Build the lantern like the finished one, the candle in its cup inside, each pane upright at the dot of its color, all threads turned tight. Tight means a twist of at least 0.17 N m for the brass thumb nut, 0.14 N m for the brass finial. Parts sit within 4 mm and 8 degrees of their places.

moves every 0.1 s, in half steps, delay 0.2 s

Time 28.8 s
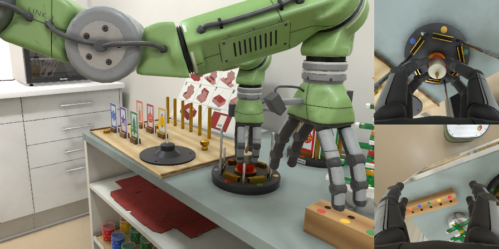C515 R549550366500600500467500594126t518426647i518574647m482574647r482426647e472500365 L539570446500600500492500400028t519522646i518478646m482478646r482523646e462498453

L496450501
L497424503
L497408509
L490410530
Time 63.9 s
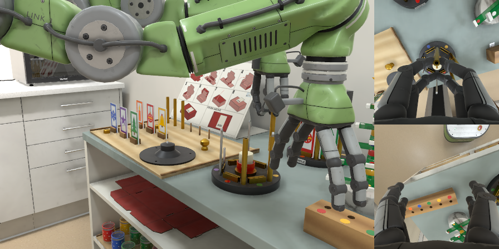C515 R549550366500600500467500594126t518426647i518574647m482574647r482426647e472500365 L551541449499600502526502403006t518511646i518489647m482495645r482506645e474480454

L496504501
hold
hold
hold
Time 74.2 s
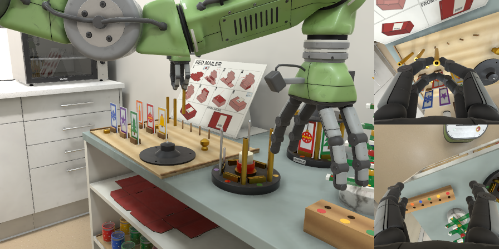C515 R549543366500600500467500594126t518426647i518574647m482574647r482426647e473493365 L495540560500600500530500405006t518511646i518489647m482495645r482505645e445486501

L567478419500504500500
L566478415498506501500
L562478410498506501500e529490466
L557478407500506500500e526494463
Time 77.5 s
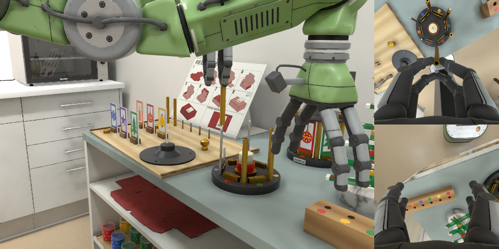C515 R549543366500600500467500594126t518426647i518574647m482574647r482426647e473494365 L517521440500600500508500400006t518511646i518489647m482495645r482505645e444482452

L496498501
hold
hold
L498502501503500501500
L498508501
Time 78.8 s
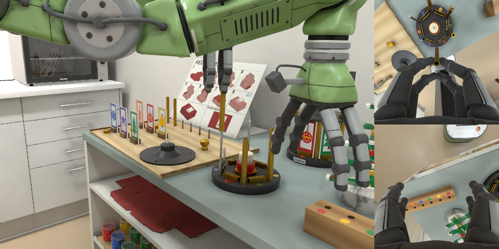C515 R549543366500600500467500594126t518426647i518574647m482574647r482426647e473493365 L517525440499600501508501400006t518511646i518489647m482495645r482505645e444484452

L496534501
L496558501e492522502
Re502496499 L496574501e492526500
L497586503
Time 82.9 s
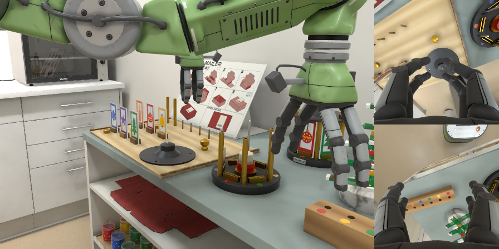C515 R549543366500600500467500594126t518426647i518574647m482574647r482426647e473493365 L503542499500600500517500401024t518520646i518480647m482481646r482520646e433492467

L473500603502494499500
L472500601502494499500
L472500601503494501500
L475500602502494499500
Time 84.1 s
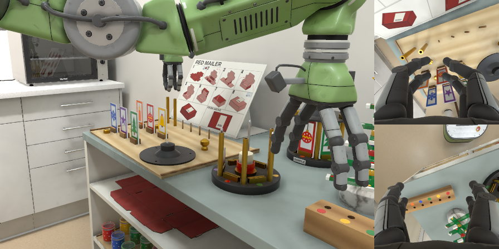C515 R549543366500600500467500594126t518426647i518574647m482574647r482426647e473493365 L486543566500600499529499404024t518520646i518480647m482481646r482520646e441486501

L496556516
L500556500
L501544496
L501522496
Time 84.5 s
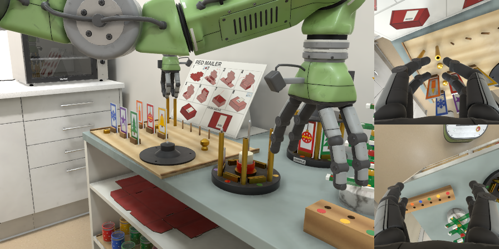C515 R549543367500600500467500594126t518426647i518574647m482574647r482426647e473493365 L484553574500600499529499404024t518520646i518480647m482481646r482520646e443486509

hold
L499498498
hold
hold
L499498496
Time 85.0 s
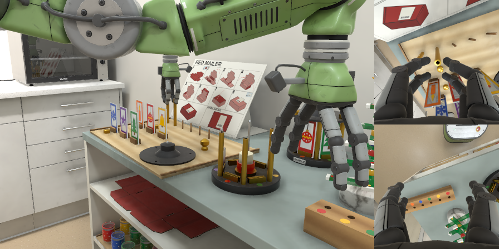C515 R549543366500600500467500594126t518426647i518574647m482574647r482426647e473493365 L484558574500600500529500404024t518520646i518480647m482481646r482520646e443488509

L501498496
hold
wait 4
L498496494
hold
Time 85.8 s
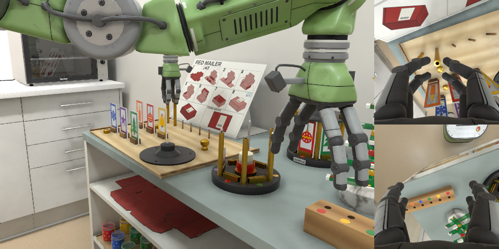C515 R549543366500600500467500594126t518426647i518574647m482574647r482426647e473493365 L485558574500600500529500404024t518520646i518480647m482481646r482520646e443488509

hold
hold
Lt500496500i500505500m500504500r500495500
hold
Lt500496501i500505500m500504500
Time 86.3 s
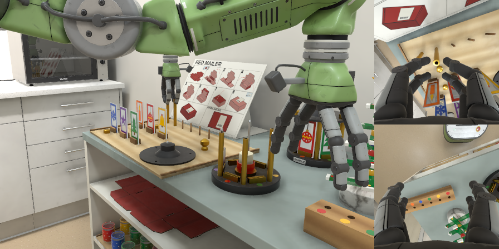C515 R549543366500600500467500594126t518426647i518574647m482574647r482426647e473493365 L485557573500600500529500404024t518520646i518480647m482481646r482520646e443488509

Lt500496501i500505500m500505500r500495500
Lt500496500i500505500r500495500
Lt500495500i500505500m500505500
Lt500494500i500505500m500505500r500495500
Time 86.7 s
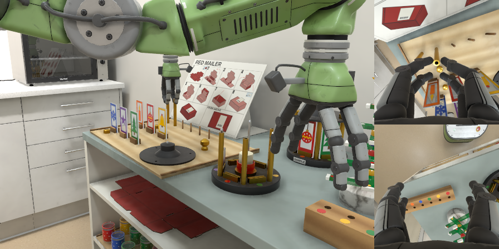C515 R549543366500600500467500594126t518426647i518574647m482574647r482426647e473493365 L485557573500600500529500404013t519514647i518486647m482486646r482514646e443488509

Lt500499500i500500499m500505500r500495500
Lt500500499i500500499m500505500r500495500
Lt500501499m500505500r500495500
Lt500495498i500506498m500503498r500496498
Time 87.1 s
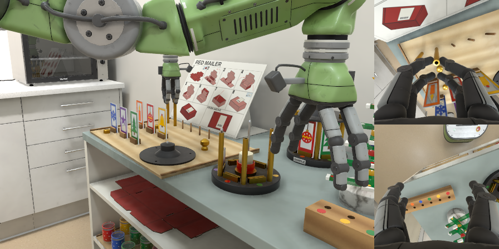C515 R549543366500600500467500594126t518426647i518574647m482574647r482426647e473493365 L485557573500600500529500404009t519512648i518487648m482490647r482509647e443488509

Lt500488496i500516494m500512494r500488494
Lt500482492i500524489m500520488r500480488
Lt500482491i500526487m500522487r500478487
L499486496m500521488r500479488
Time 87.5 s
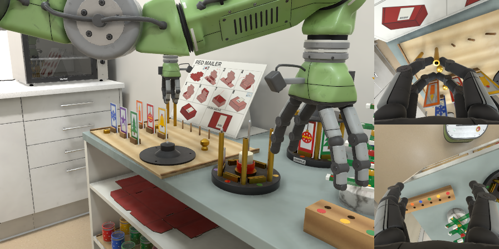C515 R549543366500600500467500594126t518426647i518574647m482574647r482426647e473493365 L485557573500600500529500404007t519511647i518488647m482494646r482505646e443488509

L499464496
L499444498
L497430499
L501424489
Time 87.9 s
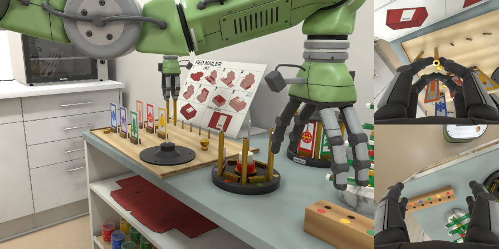C515 R549543366500600500467500594126t518426647i518574647m482574647r482426647e473493365 L485553573500600500529500404006t519510646i518488646m482495645r482505645e442487508

L511428474
L521442452
L533460429
L540472412
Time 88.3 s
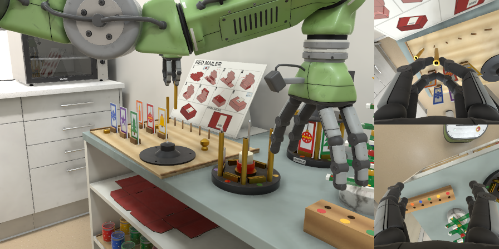C515 R549543366500600500467500594126t518426647i518574647m482574647r482426647e473493365 L486538570500600500529500404006t519510646i518488646m482495645r482505645e442481506

L542476405e507502450
L543476403
L544476405
L544478405498498501500
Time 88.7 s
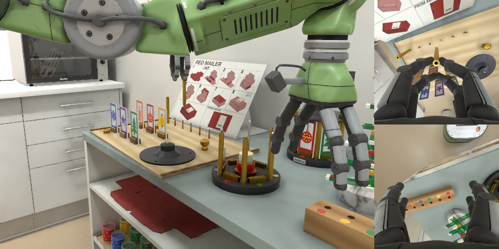C515 R549543366500600500467500594126t518426647i518574647m482574647r482426647e473493365 L495532551500600501529501404006t519510646i518488646m482495645r482505645e443481496

L543478403
L542476405
L544476405e514490464
L544478405e517498467
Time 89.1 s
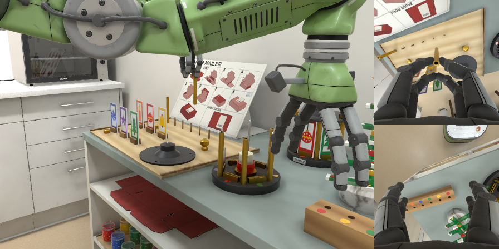C515 R549543366500600500467500594126t518426647i518574647m482574647r482426647e473493365 L505527531500600501530501405006t519510646i518488646m482495645r482505645e444478485

L542478405e517494467
L542476405e520492469
L542476405e525492471
L543476407500498500500e527490471
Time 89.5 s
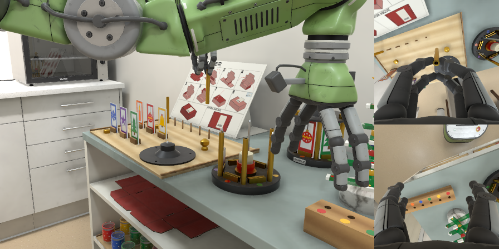C515 R549543366500600500467500594126t518426647i518574647m482574647r482426647e473493365 L515522510500600501530501405006t519510646i518488646m482495645r482505645e447477477

L543476407
L543476407
L543476407
L541476408
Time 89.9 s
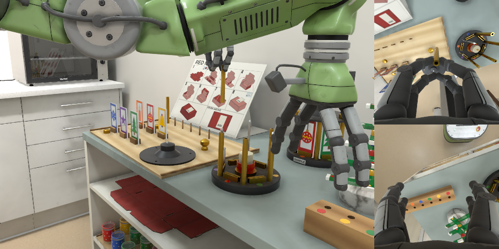C515 R549543366500600500467500594126t518426647i518574647m482574647r482426647e473493365 L525517490499600501531501405006t519510646i518488646m482495645r482505645e452474470

L541476410e537478470
L539482415e537484470
L532496427e530492474
L520514450
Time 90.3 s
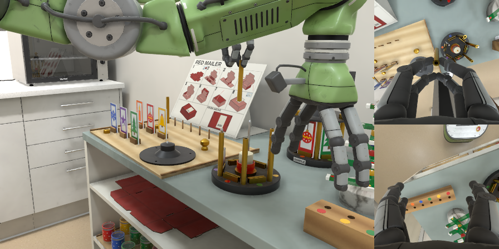C515 R549543366500600500467500594126t518426647i518574647m482574647r482426647e473493365 L534512470499600501531501405006t519510646i518488646m482495645r482505645e459468463

L507532477
L500538494
L496534501
L497522503
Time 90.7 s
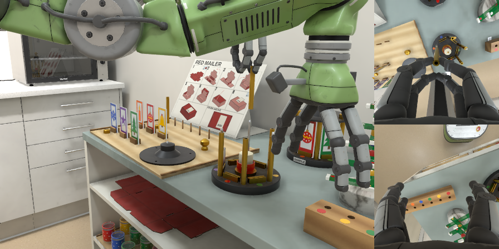C515 R549543366500600500467500594126t518426647i518574647m482574647r482426647e473493365 L539517460499600501531501405006t519510646i518488646m482495645r482505645e463469459

L496508501
hold
hold
hold
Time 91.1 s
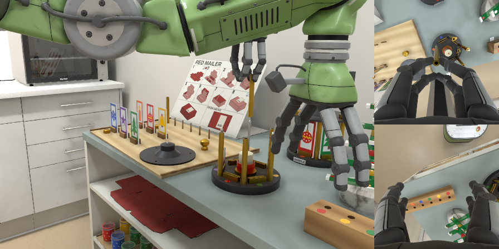C515 R549543366500600500467500594126t518426647i518574647m482574647r482426647e473493365 L539521461500600501531501405006t519510646i518488646m482495645r482505645e463472459

hold
hold
L497498505
hold
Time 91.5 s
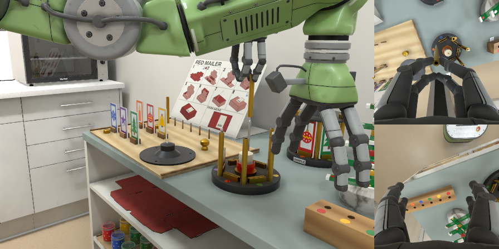C515 R549543366500600500467500594126t518426647i518574647m482574647r482426647e473493365 L539521461500600501531501405006t519510646i518488646m482495645r482505645e463472459

hold
hold
L494504500
L494510500
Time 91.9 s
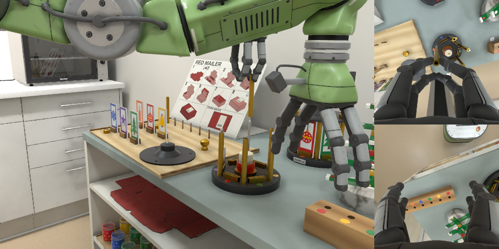C515 R549543366500600500467500594126t518426647i518574647m482574647r482426647e473493365 L539521461500600501531501405006t519510646i518488646m482495645r482505645e463472459

L496512501
L496512501
L496512501
L496510501
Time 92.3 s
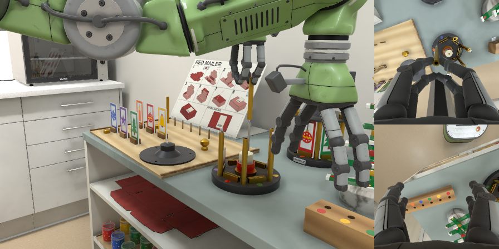C515 R549543366500600500467500594126t518426647i518574647m482574647r482426647e473493365 L538523461500600501531501405006t519510646i518488646m482495645r482505645e462473459

L498504501499500498500
hold
L496500501
hold
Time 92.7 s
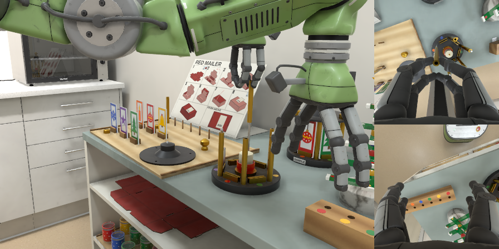C515 R549543366500600500467500594126t518426647i518574647m482574647r482426647e473493365 L539525461500600500531500405006t519510646i518488646m482495645r482505645e462475459

L498504501
L498516501
L496534501t500484493i500526487
L494558500
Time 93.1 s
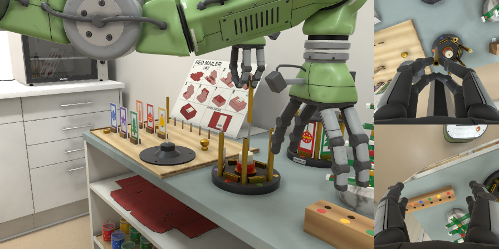C515 R549543366500600500467500594126t518426647i518574647m482574647r482426647e473493365 L539525461501600500531500405006t519510646i518488646m482495645r482505645e462475459

L496578501499500503500
L496586501
L496586501
L496578501
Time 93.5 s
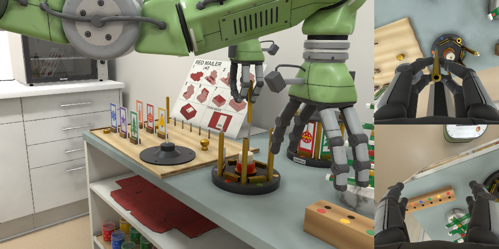C515 R549543366500600500467500594126t518426647i518574647m482574647r482426647e473493365 L538535461501600500531500405006t519510646i518488646m482495645r482505645e461480459

L496562501
L496542499
L494528500
L494512500
